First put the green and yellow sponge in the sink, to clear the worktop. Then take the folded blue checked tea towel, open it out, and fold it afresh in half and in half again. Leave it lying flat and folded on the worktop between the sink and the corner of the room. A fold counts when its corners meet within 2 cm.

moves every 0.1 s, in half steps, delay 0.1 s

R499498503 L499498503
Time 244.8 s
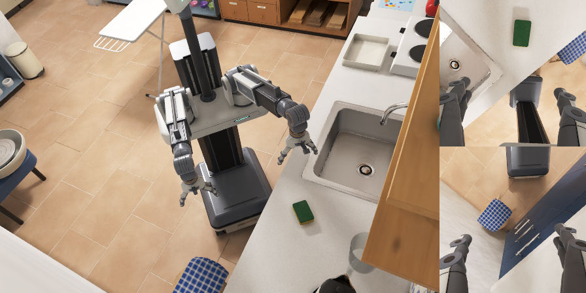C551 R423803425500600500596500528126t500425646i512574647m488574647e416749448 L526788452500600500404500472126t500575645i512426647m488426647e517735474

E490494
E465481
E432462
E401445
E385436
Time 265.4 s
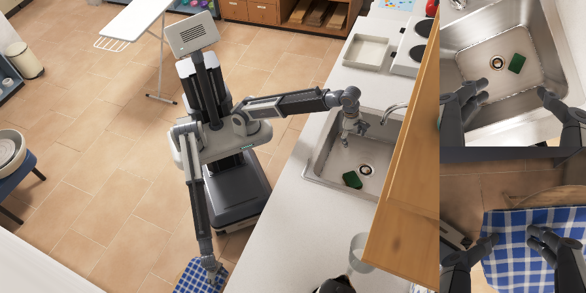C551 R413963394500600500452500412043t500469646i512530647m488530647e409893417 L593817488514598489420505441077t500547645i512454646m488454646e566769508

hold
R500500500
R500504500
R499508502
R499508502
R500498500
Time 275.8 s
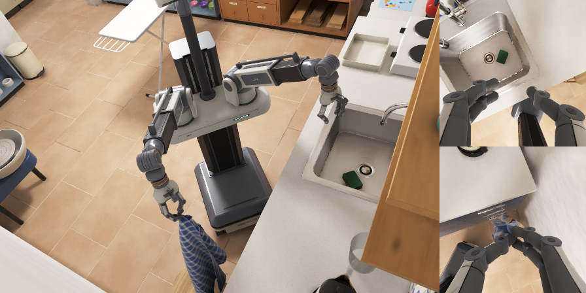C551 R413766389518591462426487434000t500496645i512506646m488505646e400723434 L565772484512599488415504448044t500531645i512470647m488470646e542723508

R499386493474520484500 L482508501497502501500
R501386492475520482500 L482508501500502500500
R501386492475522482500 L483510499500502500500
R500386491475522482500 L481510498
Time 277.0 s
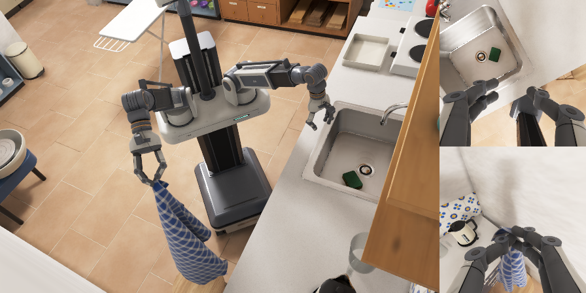C551 R416694381515548413402497481000t500497645i512506646m488504646e404681453 L553779483511599487413503452044t500531645i512470647m488470646e532730508

R566412510473502486500 L462522496499504502500
R579426514475488491500 L452528494499506502500
R591440517478482495500 L450530495500506500500
R598454520481480494500 L451530496500504500500
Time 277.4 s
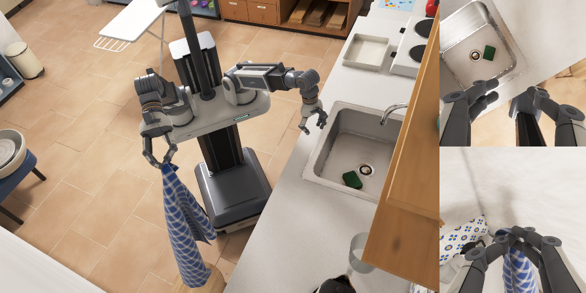C551 R432678383521531407403501478000t500497645i512506646m488504646e414676457 L544785481510599486411502454044t500531645i512470647m488470646e525736508

R604464522481480494500 L453528497499504502500
R605470525482482496500 L453526497499504502500
R605474529482482496500 L453526497499504502500
R604478531483482494500 L454528495499504502500
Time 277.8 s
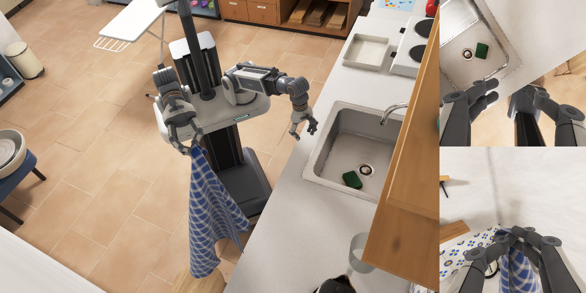C551 R452672387532520408406500467000t500497645i512506646m488505646e423677460 L536790481509599486410502457044t500531645i512470647m488470646e519740509

R603482535489480495500 L454528495501506503500
R604484538495480498500 L454528495
R602486541498480499500 L454526495503504503500
R600490545498482499500 L453526497503504503500
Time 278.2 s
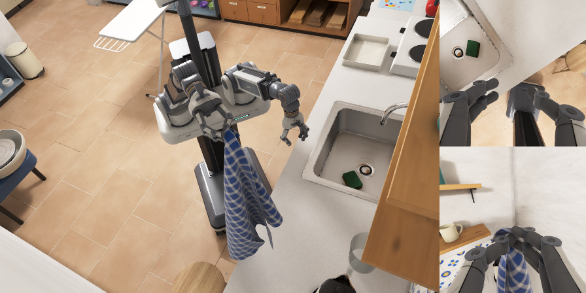C551 R474668394545514412411500455000t500497644i512506646m488505646e436678464 L526797479507599486409501459044t500531645i512470647m488470646e512745508

R600494547498482499500 L454526495505506502500
R600496547498482499500 L454528495507506503500
R592498543498482499500 L457524494507504503500
R583498539498484499500 L462522496505502504500
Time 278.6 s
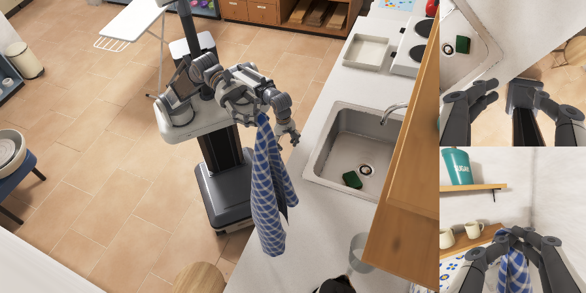C551 R497668405557513419418500443000t500497644i512506646m488505646e451677469 L516803478504600491407501463044t500531645i512470647m488470646e504751505

R564496533500486500500 L470516498503502503500
R546496525500490500500 L478510499504502502500
R522498514 L487504501
R506498505
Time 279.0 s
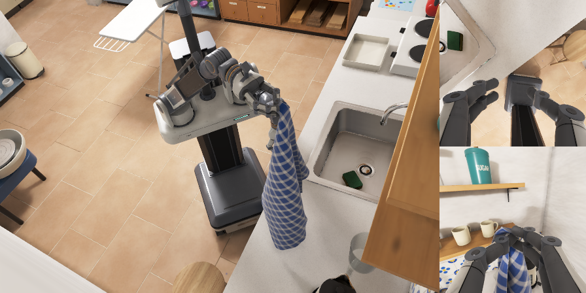C551 R508668410562513423422500437000t500497644i512506646m488505646e457677471 L511806477503600494407500464044t500531645i512470647m488470646e501753504

hold
hold
hold
hold
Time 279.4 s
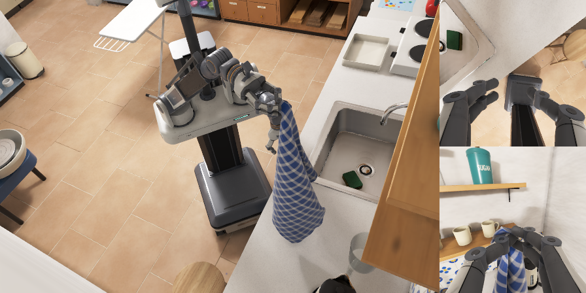C551 R508668410562512423422500437000t500497644i512506646m488505646e458677471 L511806477503600493407500464044t500531645i512470647m488470646e501753504

R497498503
hold
hold
hold
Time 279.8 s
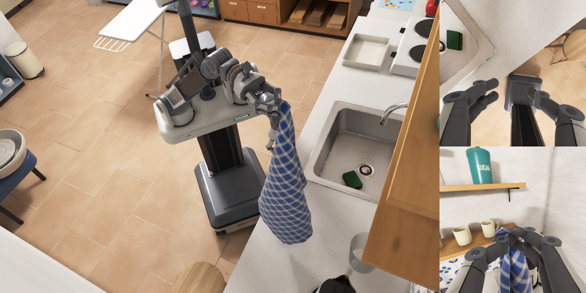C551 R508668410562512423422500437000t500497644i512506646m488505646e457677471 L511806477503600493407500464044t500531645i512470647m488470646e501753504

hold
hold
hold
hold
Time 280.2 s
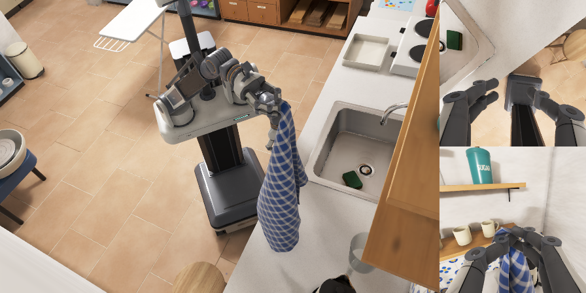C551 R508668410562512423422500437000t500497644i512506646m488505646e457677471 L511806477503600493407500464044t500531645i512470647m488470646e501753504

hold
hold
hold
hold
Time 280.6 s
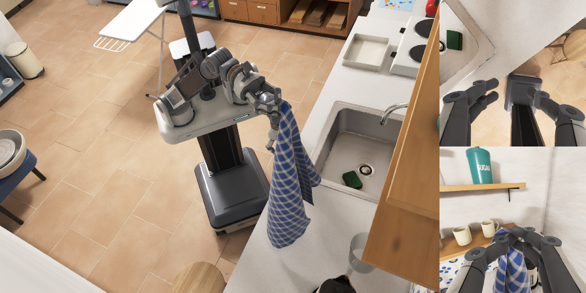C551 R508668410562512423422500437000t500497644i512506646m488505646e457677471 L511806477503600493407500464044t500531645i512470647m488470646e501753504

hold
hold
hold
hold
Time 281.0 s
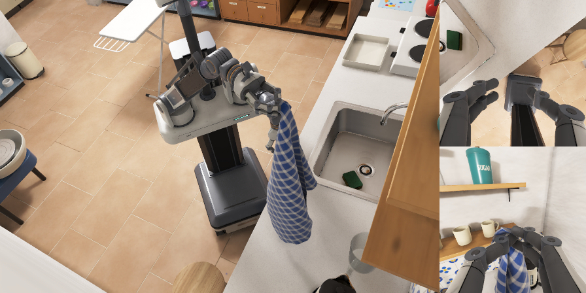C551 R508668410562512423422500437000t500497644i512506646m488505646e457677471 L511806477503600493407500464044t500531645i512470647m488470646e501753504

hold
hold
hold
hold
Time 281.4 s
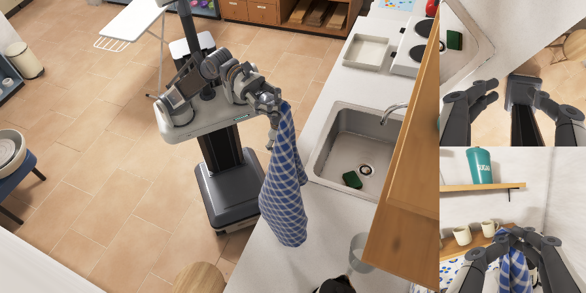C551 R508668410562512423422500437000t500497644i512506646m488505646e457677471 L511806477503600493407500464044t500531645i512470647m488470646e501753504

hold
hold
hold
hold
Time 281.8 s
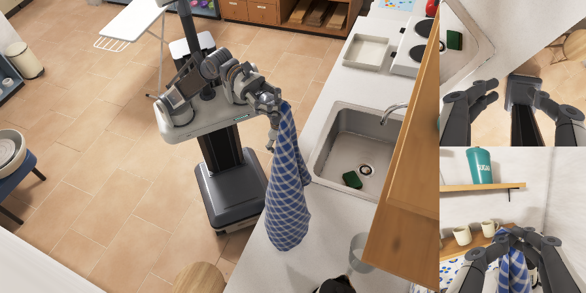C551 R508668410562512423422500437000t500497644i512506646m488505646e457677471 L511806477503600493407500464044t500531645i512470647m488470646e501753504

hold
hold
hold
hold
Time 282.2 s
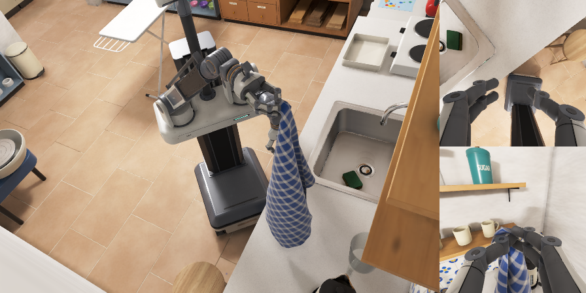C551 R508668410562512423422500437000t500497644i512506646m488505646e457677471 L511806477503600493407500464044t500531645i512470647m488470646e501753504

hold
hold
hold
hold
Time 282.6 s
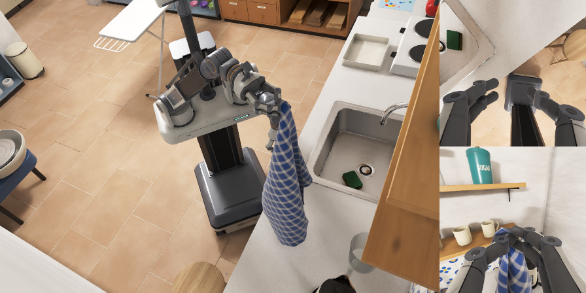C551 R508668410562512423422500437000t500497644i512506646m488505646e457677471 L511806477503600493407500464044t500531645i512470647m488470646e501753504

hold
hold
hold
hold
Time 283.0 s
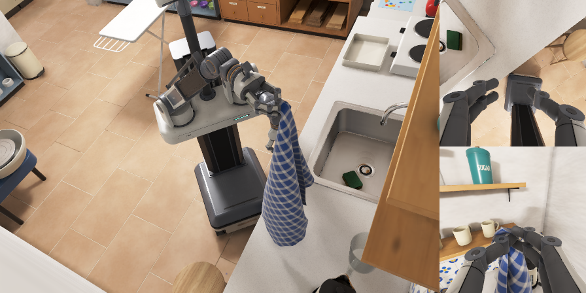C551 R508668410562512423422500437000t500497644i512506646m488505646e457677471 L511806477503600493407500464044t500531645i512470647m488470646e501753504

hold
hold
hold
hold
